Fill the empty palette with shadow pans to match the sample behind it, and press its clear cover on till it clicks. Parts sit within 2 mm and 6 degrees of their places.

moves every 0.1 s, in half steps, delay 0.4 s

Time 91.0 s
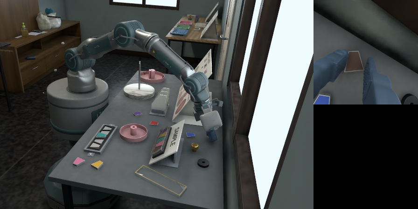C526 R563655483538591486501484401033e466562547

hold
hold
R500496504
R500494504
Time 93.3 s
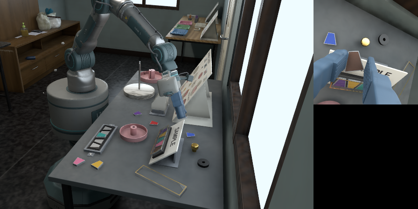C526 R521629477532590469479475405033e439531558

R393504487502512504500
R390508489500512504500
R390512489500512506500
R394514489500512506500
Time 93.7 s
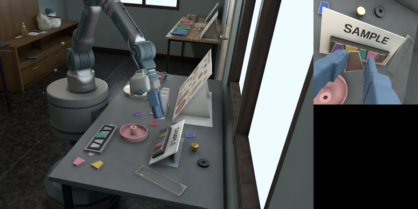C526 R498629474527591467472475407033e429525560

R394518489500512504500
R394522491500512504500
R394526491500512502500
R398532491502510500500
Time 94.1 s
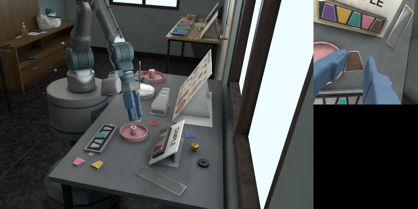C526 R475632471522591465464474410033e420522562

R404536491502510498500
R418542490502510494500
R434542491502508492500
R460540490505506488500
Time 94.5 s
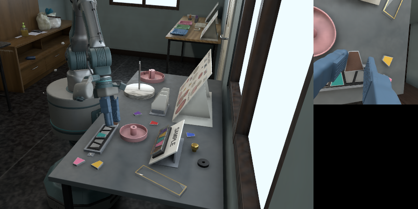C526 R455637468518591464458474413033e414521562

R482534493505506486500
R494518496
hold
hold
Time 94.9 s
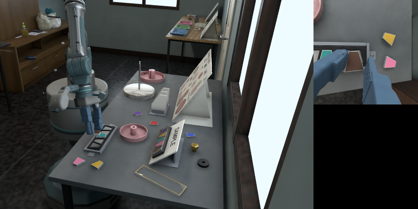C526 R438648466522591466451480415033e408523555

R506504494500500504500
R511512484502500508500
R509516488502500510500
R502512498500500508500
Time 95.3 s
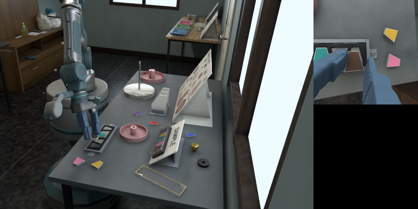C526 R438650465525591466449483416033e407524552

R500508504500500504500
R500506502
R502504500
R504502502498500496500
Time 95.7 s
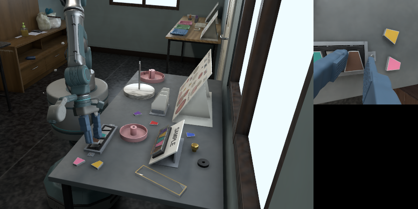C526 R439654462519592467450480416033e410527549

R502500504497500488500
R498500502497500482513
R498500500497500486500
hold
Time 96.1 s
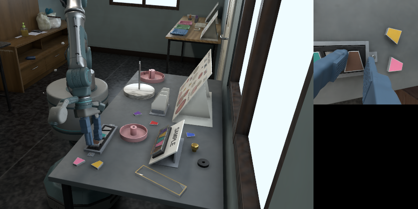C526 R440655462520592467450481416033e410527548

hold
hold
R498496502
hold
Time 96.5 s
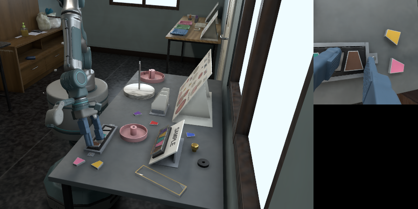C526 R440656462528590465448484416046e408528547

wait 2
R498488500
R498478498500500502500
R500462492500504508500
R505452480497508514500
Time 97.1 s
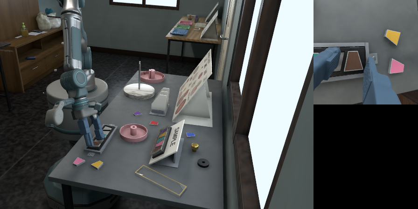C526 R440656462528590465448484416046e408527547

R516454449499512516500
R528464417501512512500
R535484406506512508500
R532500413508512506500
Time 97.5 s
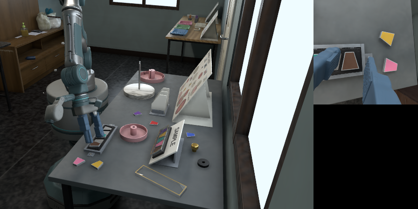C526 R440649460522591464447480418046e409526550

R523518441512510507500
R512530469514508507500
R504522490508504504500
R500506500502502500500
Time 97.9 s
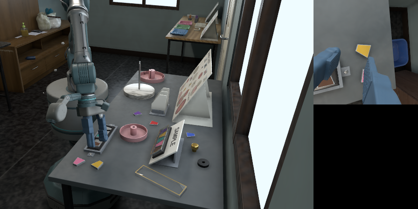C526 R447645441512594467441480422046e415534539

hold
hold
hold
hold
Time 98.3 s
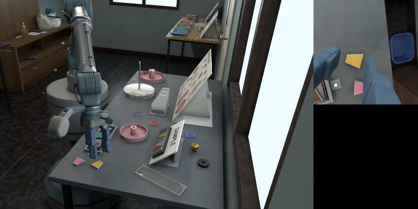C526 R448650436508596473439483423046e418541533

R502498502
hold
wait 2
R500518500
R502538498
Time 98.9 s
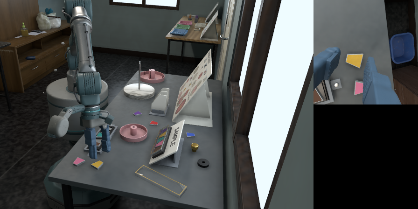C526 R449650436508596473439483423046e418541533

R504542496500498502500
R502528498
R502518500
R500512502
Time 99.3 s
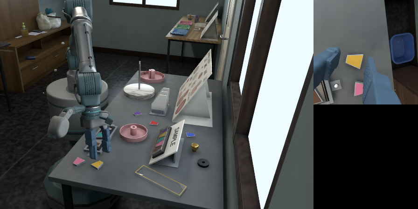C526 R449653436508596473439484423046e419543531

hold
R500498502
R500496502500500500480
hold
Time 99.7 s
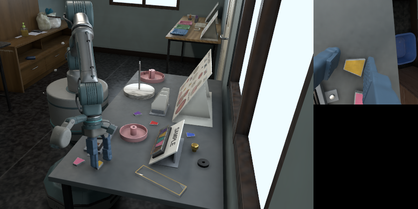C526 R449660435507596473440483422046e420546528

hold
hold
hold
R500488502
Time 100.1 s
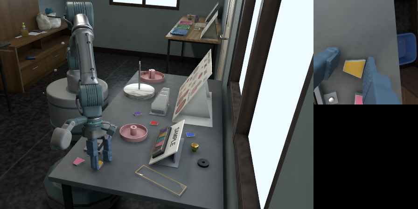C526 R450660435507596473440483422045e420546528

R498478502498500498490
R498464506
R498460508500500500500
R500470506
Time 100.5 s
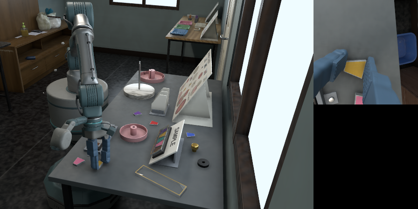C526 R450660435507596473440483422034e420546528

R500488504
hold
hold
hold
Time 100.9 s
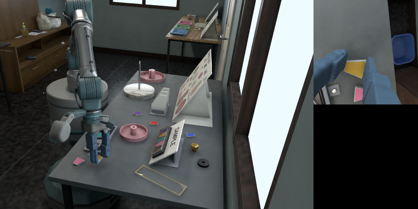C526 R449653436508596473439483422034e419542531

hold
R498488502494490500500
R500480502488480501500
R500472508484474503500
R501470514486468505500
R501470522488466507500
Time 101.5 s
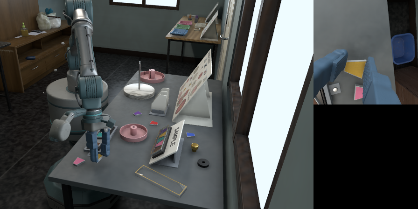C526 R449653436509596472442482421034e419542532

R501472530492466508500
R500476536494466510500
R500482540493466512500
R500488540495466512500
